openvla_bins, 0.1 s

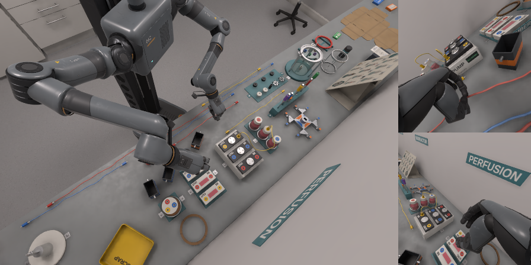R -9 91 684, 11 8 99, 89 43 -13, 32, tips 17 23 124, 26 71 125, 6 71 124, -13 40 67. L 87 -93 1078, -5 39 92, -65 -71 27, 0, tips 18 -38 108, 24 -50 110, 6 -44 65, -13 -42 58. Base. Camera 1780, 6 -40 -92

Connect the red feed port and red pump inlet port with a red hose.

134 123 136 128 128 128 85 128 128 128 128 128 128 128 128 128 128 128 128 130 125 116 128 128 128 0 128 128 128 128 128 128 128 128 128 128 128 128 128 128 128
